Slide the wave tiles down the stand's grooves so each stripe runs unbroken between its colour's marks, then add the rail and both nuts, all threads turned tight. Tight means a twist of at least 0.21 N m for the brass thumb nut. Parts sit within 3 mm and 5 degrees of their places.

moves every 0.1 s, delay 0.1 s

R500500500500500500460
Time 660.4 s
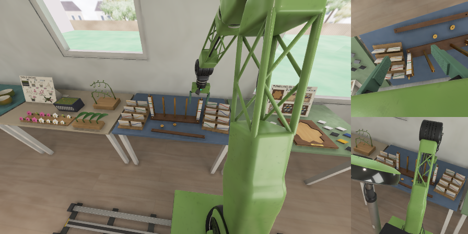C544 R541628417500600500401500511104e547484335

R503503500500498500460
R509507501500496500460
R520514503500491500460
R531522504500486500460
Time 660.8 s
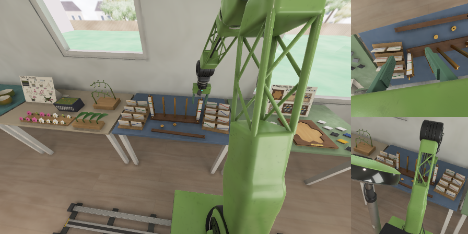C544 R543630417500600500400500506067e548484336

R538527504500483500468
R539528504500482500500
R539528504500482500500
R539528504500482500500
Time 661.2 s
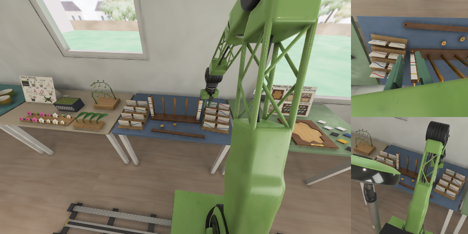C544 R559642419500600500402500480028e555489344

R539528504500482500500
R538527504501481499500
R537527504501481499500
R535526503500481500500
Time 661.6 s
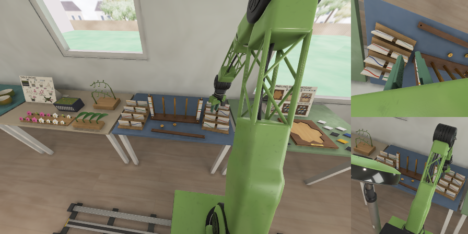C544 R576654421500600500411500454028e566496353

R534526504500482500500
R532525504500482499500
R530524504500481499500
R528524503500481500500
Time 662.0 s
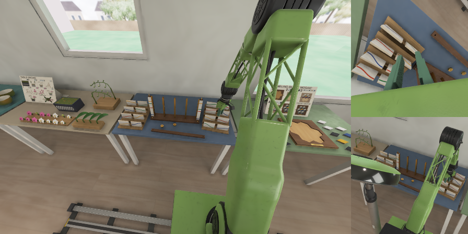C544 R590665423500600500427500431028e576503362

R527524502500482500500
R524524502500482500500
R521524503500482500500
R519523502501482500500
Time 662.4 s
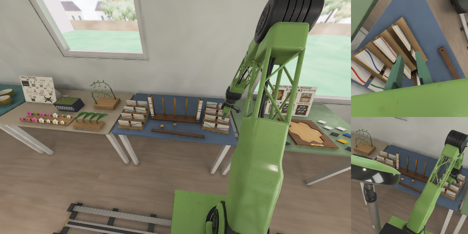C544 R601676424499600499449499414028e585511368

R516523502501482499500
R513524501500483499500
R508522501500488500500
R504519500500495500500
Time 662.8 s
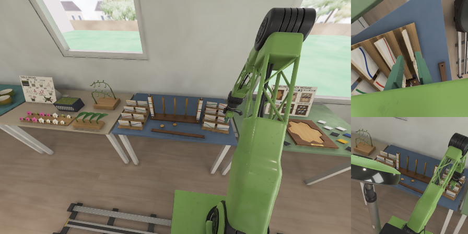C544 R608686424500600500473500404028e591518374

R501512500
R500506500
hold
hold
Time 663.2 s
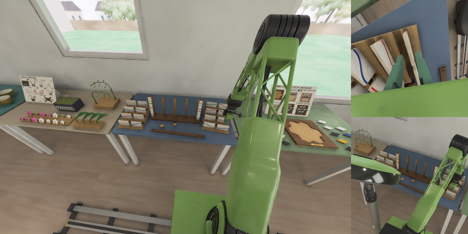C544 R609691424500600500475500403028e593523378

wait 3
R500501500
R500507501
R500514501
R500521501
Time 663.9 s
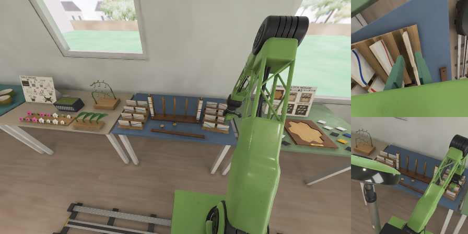C544 R609693425500600500475500403028e593523379

R500523500
R500518500
R500510500
R500504500
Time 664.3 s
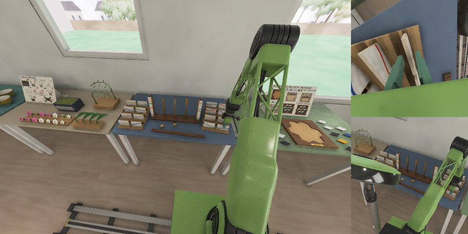C544 R608701425500600500475500403028e595530383

R500502500
hold
R500500500500500500479
hold
